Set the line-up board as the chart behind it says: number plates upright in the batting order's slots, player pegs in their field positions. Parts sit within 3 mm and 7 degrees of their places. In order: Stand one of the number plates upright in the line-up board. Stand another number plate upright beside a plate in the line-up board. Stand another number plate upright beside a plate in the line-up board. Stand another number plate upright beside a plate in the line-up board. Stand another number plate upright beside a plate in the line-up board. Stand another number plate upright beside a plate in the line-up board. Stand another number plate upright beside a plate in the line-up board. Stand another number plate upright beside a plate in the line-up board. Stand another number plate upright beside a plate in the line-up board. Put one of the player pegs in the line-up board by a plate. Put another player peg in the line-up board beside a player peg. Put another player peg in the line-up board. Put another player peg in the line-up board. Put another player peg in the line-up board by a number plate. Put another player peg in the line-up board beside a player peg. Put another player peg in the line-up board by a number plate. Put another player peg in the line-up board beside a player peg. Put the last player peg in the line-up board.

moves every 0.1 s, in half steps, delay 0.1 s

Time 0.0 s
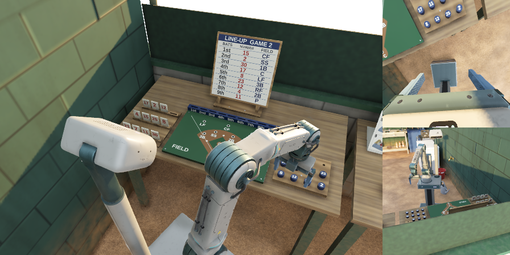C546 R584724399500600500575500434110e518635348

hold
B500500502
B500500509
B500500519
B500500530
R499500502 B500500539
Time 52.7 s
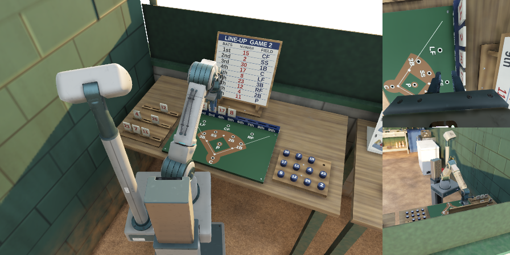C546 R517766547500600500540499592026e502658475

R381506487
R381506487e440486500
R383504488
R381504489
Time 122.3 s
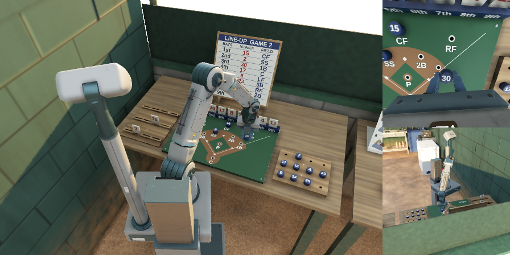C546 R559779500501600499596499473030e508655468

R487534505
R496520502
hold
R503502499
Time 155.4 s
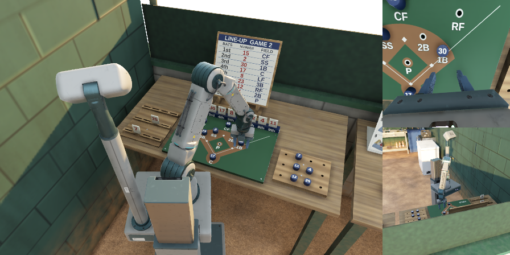C546 R554781485500600500596500473052e510650459

R593502428
R593502428
R593500428
R593500428
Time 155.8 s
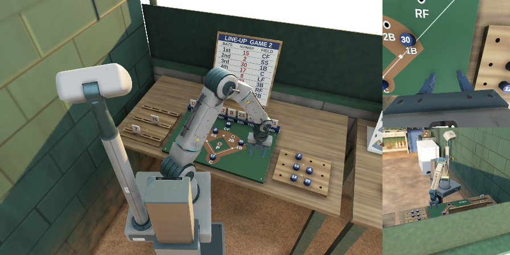C546 R571782473500600500596500473052e522653453

R593502428
R593502428
R593500428499500497500e550530473
R589502430
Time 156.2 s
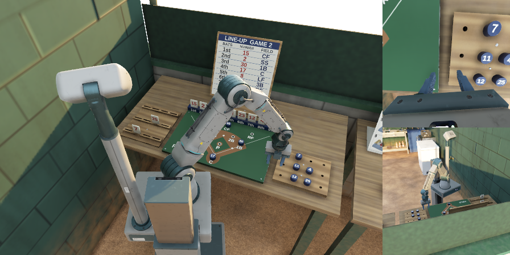C546 R592782456500600500596500473052e533658446

R578504439
R564506452
R541510468
R521510483
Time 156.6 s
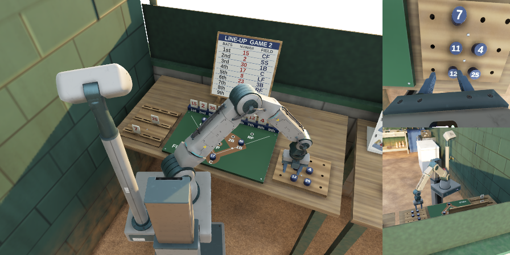C546 R608783443500600500596499473052e542664441

R509506494
R503502499
hold
hold
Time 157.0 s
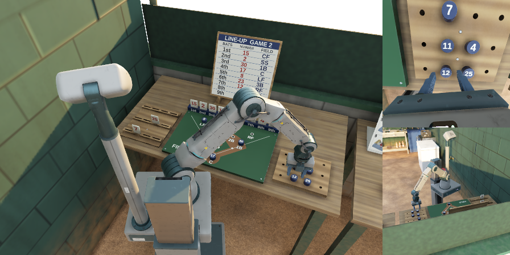C546 R611784441501600499596499473052e545666440

hold
R500506500
R500516500500500500497
R499526502
R499532502
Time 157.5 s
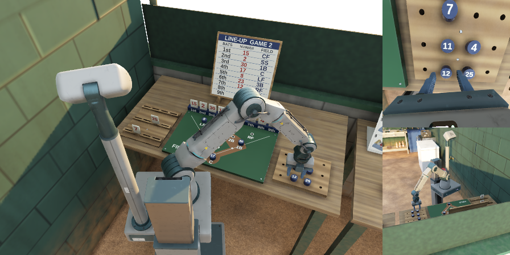C546 R611785441501600499596499473049e545666440

R500526500
R500518500
R500508500
hold
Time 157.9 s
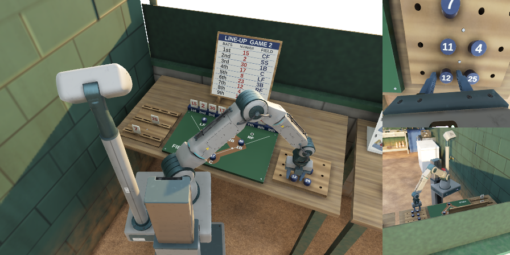C546 R611791441501600499596499473049e547669440

hold
R500500500500500500460
R500500500500500500460
R500500500500500500460
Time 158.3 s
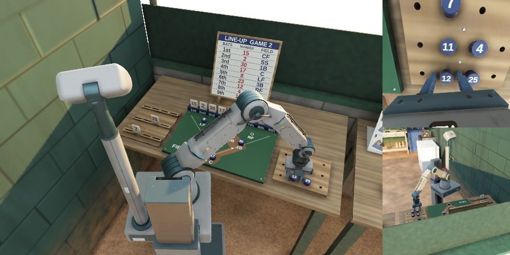C546 R610791441501600499596499473041e548670440

hold
R500496500
R500486500
R499472502
R495448511
